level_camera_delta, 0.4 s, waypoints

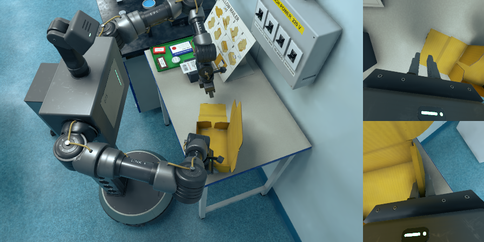R 94 1213 464, 47 88 -4, -7 -1 -100, 9. L 91 1145 848, 18 98 -1, 12 -3 -99, 19. Base. Camera 2121, -5 86 51, 100 5 0

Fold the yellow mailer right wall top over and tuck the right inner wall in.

R502515499500500496499 L504560524504521497494 B500500500
